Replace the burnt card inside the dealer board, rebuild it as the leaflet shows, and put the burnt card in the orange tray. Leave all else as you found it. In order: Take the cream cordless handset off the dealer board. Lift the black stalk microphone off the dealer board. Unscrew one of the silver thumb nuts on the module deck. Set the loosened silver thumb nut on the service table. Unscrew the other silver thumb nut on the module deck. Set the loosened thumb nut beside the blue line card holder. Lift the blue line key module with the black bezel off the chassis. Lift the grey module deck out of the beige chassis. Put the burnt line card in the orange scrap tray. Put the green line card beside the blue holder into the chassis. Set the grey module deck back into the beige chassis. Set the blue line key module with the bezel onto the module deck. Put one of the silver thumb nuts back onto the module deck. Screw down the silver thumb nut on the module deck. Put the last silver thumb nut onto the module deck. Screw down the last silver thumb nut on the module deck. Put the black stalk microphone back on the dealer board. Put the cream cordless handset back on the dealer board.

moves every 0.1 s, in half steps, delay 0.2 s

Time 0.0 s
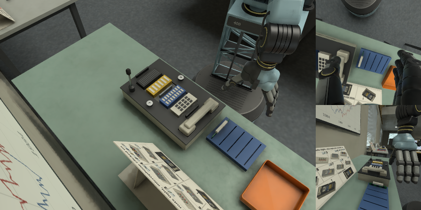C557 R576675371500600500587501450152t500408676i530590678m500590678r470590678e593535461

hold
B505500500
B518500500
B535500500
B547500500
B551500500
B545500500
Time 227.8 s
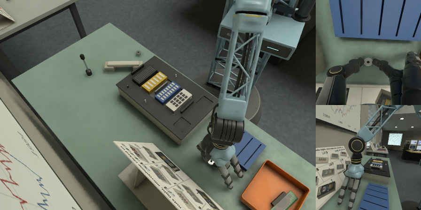C557 R543716324500600499570499429020t500477675i530610669m500520677r470609669e561566404

Rr500507495
Ri500503498r500507495
hold
hold
R500488500
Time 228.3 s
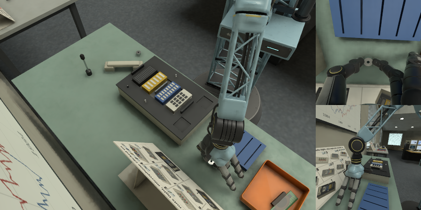C557 R543716324500600499570499429020t500477675i530613667m500520677r470620661e561566404

R500474500
R499446504500498500500
R496426514502494500500
R488412537502482500500
R480416564500470500500
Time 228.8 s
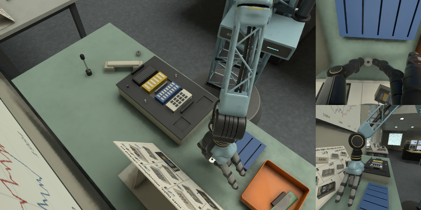C557 R542707325500600500571500430020t500477675i530613666m500520677r470621661e562561409

R469432594500458500500
R463452616500450500500
R459470627500444500500
R458480633502442500500
R459484631502442498500
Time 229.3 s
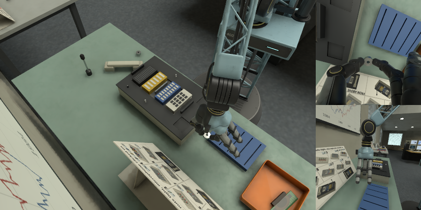C557 R535692348499600499592500461020t500477675i530613666m500520677r470621661e560546431

R460488625502444498500
R460488621502446500500e499468583
R463488620500446500500e508470578
R465486616500448500500e510474577
R464486612502452500500
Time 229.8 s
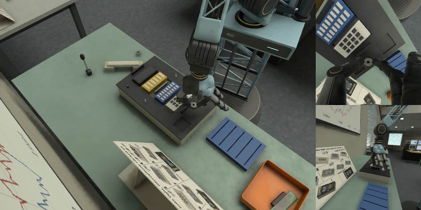C557 R526689380500600499600500509020t500477675i530613666m500520677r470621661e559537454

R464488610502452500500
R466488608502452500500
R466490610502452500500
R468492600502456500500
R472494587500460500500
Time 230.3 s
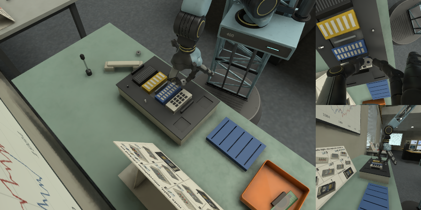C557 R517686408500600499586501550020t500477675i530613666m500520677r470621661e562532472

R480500564500472500500
R487504542502482500500e492500527
R493504519502492500500e487504518
R497502508
hold
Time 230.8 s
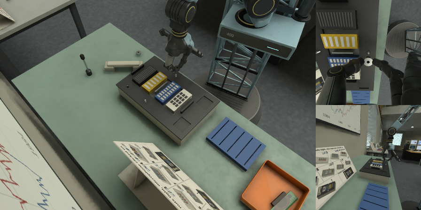C557 R513686422500600500573500568020t500477675i530613666m500520677r470621661e564530480

hold
hold
R500508500
R500516500e477508504
R500528502e462514510
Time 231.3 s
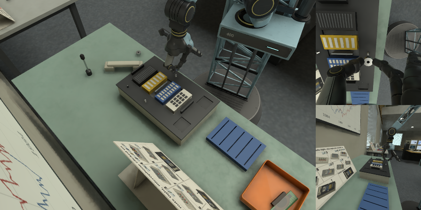C557 R512686423500600500573500568020t500477675i530613666m500520677r470621661e563530481

R500534502e454518511
R500530500e460518508
R500520498e473514506
R500510500
R500502500500500500500
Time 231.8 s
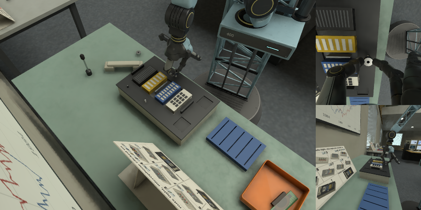C557 R512693423500600500573500568020t500477675i530613666m500520677r470621661e554534483

hold
hold
hold
R500502500
R500506502e491506505
R500508502e484508510
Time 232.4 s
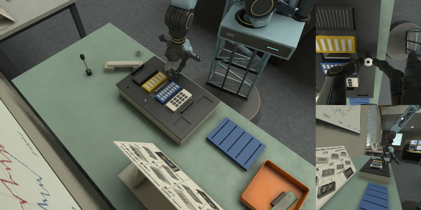C557 R512694423500600500573500569020t500477675i530613666m500520677r470621661e552535483

R500508500e482508511
R500508500
R502510500
R500508500
R500506500
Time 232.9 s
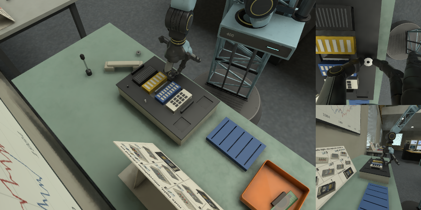C557 R512696423500600500573500569020t500477675i530613666m500520677r470621661e549536485

R500504500
R500498500
hold
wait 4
R502500500500542500500
R502502500500584500500
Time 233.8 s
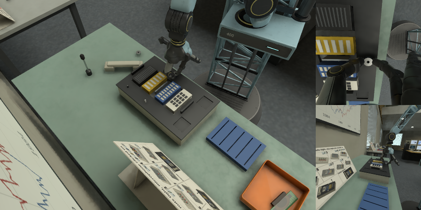C557 R512697423500600500573500569020t500476675i530613666m500520677r470621661e548537484

R502502500500606500500
R502502502500606498500
R500502502500606498500
R500502502502604498500
R502502502502604500500
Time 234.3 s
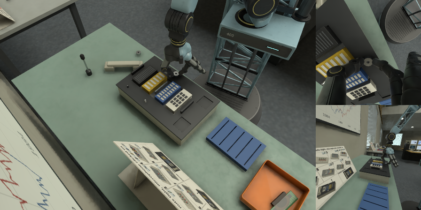C557 R512697423500600500600500501020t500476675i530613666m500520677r470621661e554534477

R502502502500602500500
R502502502500602500500
R500502502500602498500
R500502502502602498500
R502502502502602500500
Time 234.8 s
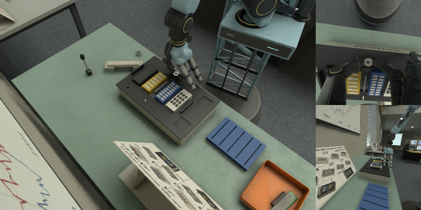C557 R512697423500600499562499422020t500477675i530613666m500520677r470621661e559533469

R502502502502602500500
R502502502500602500500
R502504502500602500500
R502502502500602500500
R502502502502602498500
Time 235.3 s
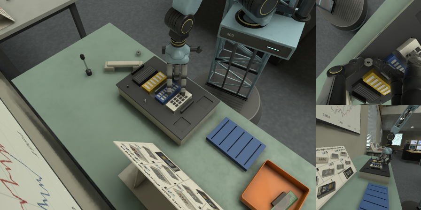C557 R512697423500600499477499403020t500477675i530613666m500521677r470621661e564532463

R502504502500602498500
R502504502500602500500
R501502504502602500500
R502502502502602498500
R502504502500602498500
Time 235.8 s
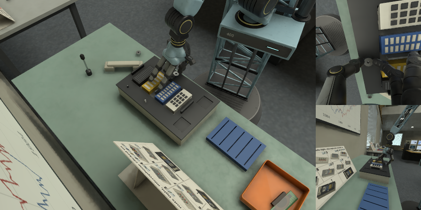C557 R512697423499600499409499458020t500477675i530613666m500521677r470621661e568532457

R501504504500602500500
R501502504502602500500
R502502502502602500500e512504476
R502504502500602500500
R501504504500602500500
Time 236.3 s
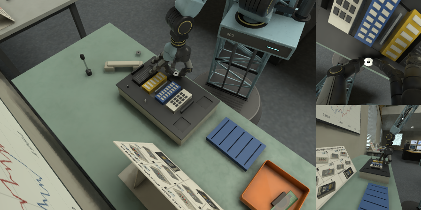C557 R512697423500600500411500545020t500477675i530613666m500521677r470621661e572533450

R502504502500602498500
R502502502500604498500
R502502502500606500500
R502504502502606500500
R502504502502606500500
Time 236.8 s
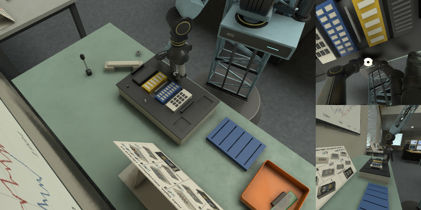C557 R512697423500600500481500598020t500476675i530614666m500520677r470621661e576534443

R500502502500606500500
R500502502500606500500
R500504502500606500500
R500504502502606500500
R499502504502606500500
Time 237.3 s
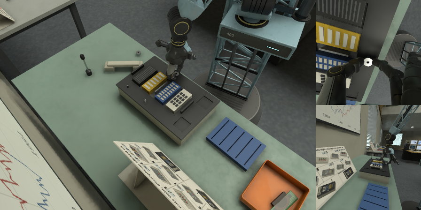C557 R512697423500600500568500573020t500476675i530613666m500520677r470621661e582537434

R500502502500594500500e520518461
R500502502500558500500
hold
hold
R499502504500494500500t500510497i500502498m500486495r500502498
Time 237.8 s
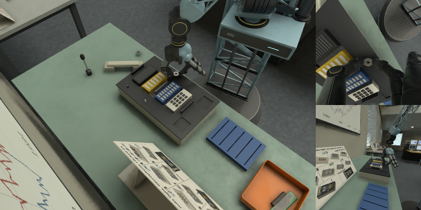C557 R512697423500600500600500509020t500476675i530613666m500520677r470621661e587540426

R499500504500484500500t500504499i500501499m500494498r500501499e500502498
R501496504500448500500t500499500i500501500m500500501r500499500
R501494504502412500500i500502499m500501500
R499494504500392500500r500502499
R500496500500390500500t500500499m500501499
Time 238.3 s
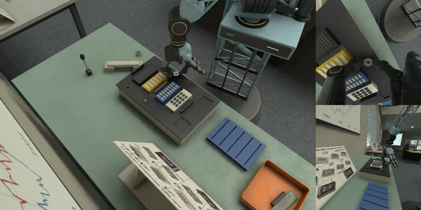C557 R512697423500600500595500531023t500475676i530612667m500521678r470618663e586539429

R500498498500392500500t500499500m500502500
R502500500502392500500t500497499m500504500
R500500500500394500500m500503500
R500500500500396498500
R500498500500396498500r500500501
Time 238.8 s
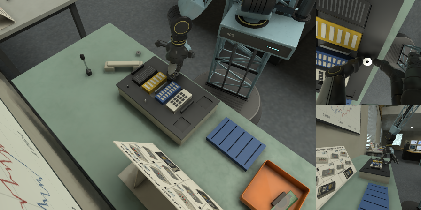C557 R512696423500600501529500596029t500472675i530614666m500524677r470620661e580535440

R500498500500398500500i500504497m500502500r500501499
R500500500500398500500t500500501i500507494m500502501r500502498
R500500500500398500500i500508493m500502501r500503498
R500500500500398500500t500500501m500502501
R500500500498398500500
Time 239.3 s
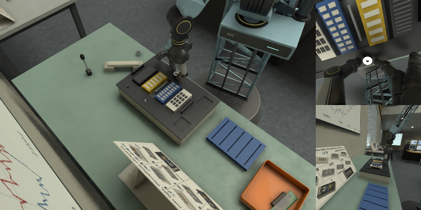C557 R512696423500600501442499582033t500470675i530617663m500526678r470619662e575533447

R500500500500398498500r500503497
R500500500500398498500
R500500498500398500500
R500500500498398500500
R500500500500400500500
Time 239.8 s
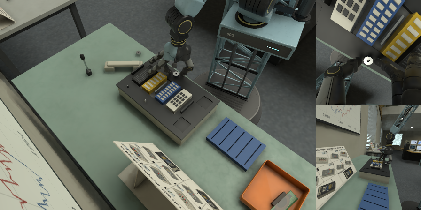C557 R512696423500600500400500505034t500470676i530617663m500528678r470624657e570532454

R500500500500400500500
R500498500500402500500
R500498500500402500500
R500500500500402500500
R502500498500402498500
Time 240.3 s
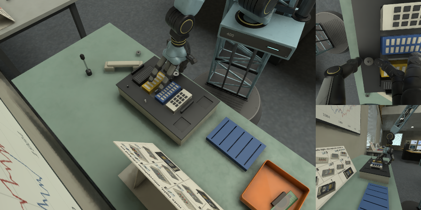C557 R512696423499600500427499432034t500470676i530617663m500528678r470625657e567532459

R500500500500404498500
R500500500500404500500
R500500500498402500500
R502500500498398500500
R500500502500398500500
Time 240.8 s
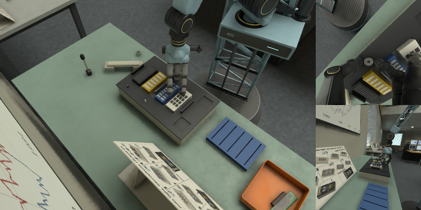C557 R512696423500600500513500401034t500470676i530617663m500528678r470625657e563532465

R500500500500398500500
R500500500500398500500
R500500500500398500500
R502500500498398500500
R500500500498398500500
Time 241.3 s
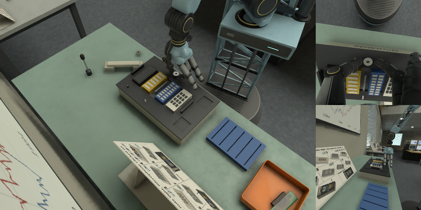C557 R512696423500600500581500442034t500470676i530617663m500528678r470625657e559533470

R500500502500398500500
R500500500500398502500
R500502498500398500500
R500504500498398500500
R498504500498428500500
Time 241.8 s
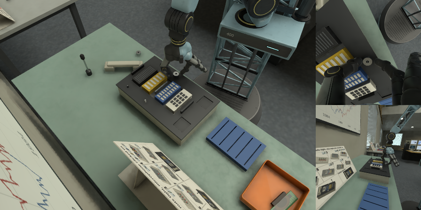C557 R512696423500600500593500537034t500470676i530617663m500528678r470625657e553535479

R500500500500468500500
hold
R500500500
hold
hold
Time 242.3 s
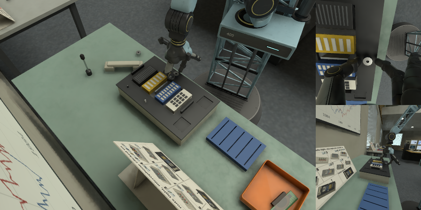C557 R512697423500600501570499572034t500470676i530617663m500528678r470625657e550536482

Rt500505500i500508493m500493500r500501499
Rt500507500m500491500
hold
Rt500508500i500505495r500501499
Rt500510499m500495499
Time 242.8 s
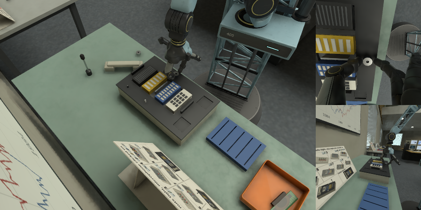C557 R512697423500600500570499571025t500473676i530622659m500522678r470625656e550536482

Rt500513498m500492498
Rt500515496i500505496m500489497
Rt500516495m500487496
R504502503500500500500t500516493i500504496m500484495
Rt500517492m500481494
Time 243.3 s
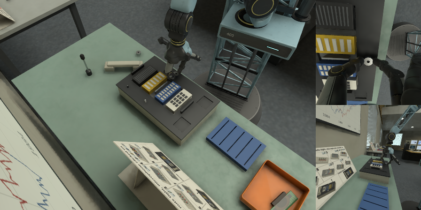C557 R512696423500600500570500571022t500476677i530624658m500522679r470626655e550536482

hold
R504500503
hold
R504500503500522500500
R504500503500562500500
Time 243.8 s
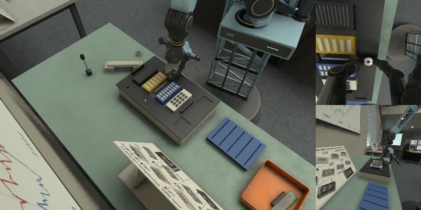C557 R512697423500600500570500571021t500476676i530627655m500521679r470626655e550536482

R504500503500594500500
R504500503500606500500
R504500503500606498500
R504500501500606498500
R504502501500604500500
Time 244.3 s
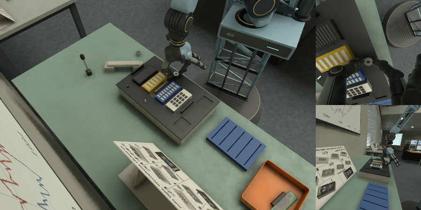C557 R512697423500600500599500515021t500476676i530627655m500521679r470626655e555534476

R504500501502604500500
R504500501502604500500
R502502500500604498500
R502500500500604500500
R502500500502604500500t500501500m500495498
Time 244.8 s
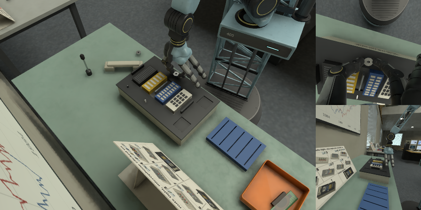C557 R512697423500600500573500431021t500477676i530627655m500521679r470626655e560533469

R502502500502604500500m500493496
R502502500500604500500m500490495
R500500502500604500500t500503499m500487494
R500500502500604500500t500505499m500484494
R500500502502604500500t500506499m500482494
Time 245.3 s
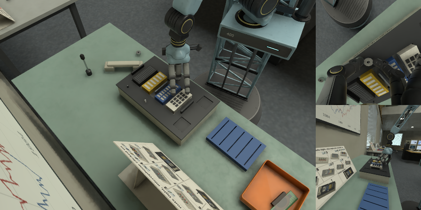C557 R512697423500600499490499401023t500476676i530627655m500522678r470626655e564532462

R502500502500602500500
R502500502500602500500
R501500504500602500500t500502499m500497500
R501500504500604498500t500503498m500494500
R501500504500604498500t500505497m500492499
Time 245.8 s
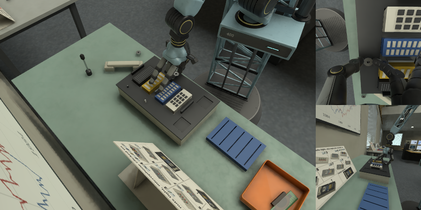C557 R512697423499600499415499447022t500476677i530627655m500521678r470626655e568532456

R500502502500602500500t500506497m500488498
R500502500502602500500t500507497m500485496
R502502502502602500500m500484495
R502502502500602500500
R502502502500602500500
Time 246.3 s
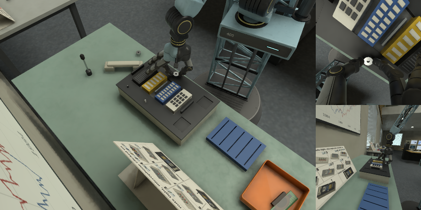C557 R512697423500600500406500534021t500476675i530627655m500520679r470626655e573533449

R502502500500604500500e514506476
R500502500502604500500t500503500m500499498
R500500502500604500500t500505501m500498498
R500502500500604500500t500507501m500498497
R500502502500606500500t500510500m500496497
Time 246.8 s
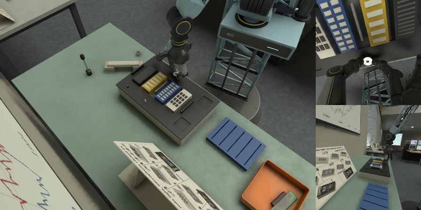C557 R512697423500600500470500595022t500474676i530627655m500520679r470626655e577534443

R500502502500608500500t500512498m500494497
R500502502502608500500t500514495m500492497
R499502504502608500500
R499502504502606500500
R501500506500606500500t500500498m500497501
